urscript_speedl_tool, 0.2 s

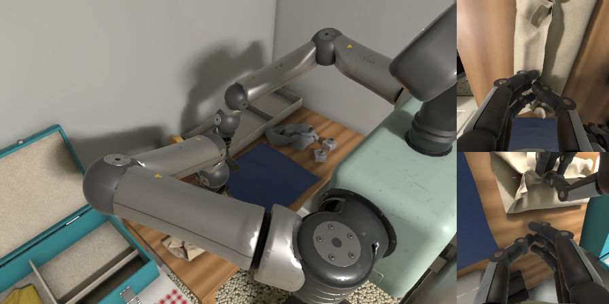R -85 808 692, -29 92 -28, -66 -40 -63, 0, tips 0 -6 144, 23 2 146, 0 8 147, -23 2 146. L -60 846 574, -4 100 4, -70 -5 72, 0, tips 0 7 146, 23 0 146, 0 -9 148, -23 0 146. Base. Camera 886, -2 69 72, 100 3 0

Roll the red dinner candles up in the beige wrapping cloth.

speedl(in_tool([0.000, 0.000, 0.000, 0.00, 0.00, 0.00]), a=5) # right
rq_move(255) # right
set_thumb([0.000, 0.000, 0.000]) # right
set_index([0.000, 0.000, 0.000]) # right
set_middle([0.000, 0.000, 0.000]) # right
set_ring([0.000, 0.000, 0.000]) # right
speedl(in_tool([0.000, 0.000, 0.000, 0.00, 0.00, 0.00]), a=5) # left
rq_move(255) # left
set_thumb([0.000, 0.000, 0.000]) # left
set_index([0.000, 0.000, 0.000]) # left
set_middle([0.000, 0.000, 0.000]) # left
set_ring([0.000, 0.000, 0.000]) # left
set_base([0.000, 0.000, 0.00])
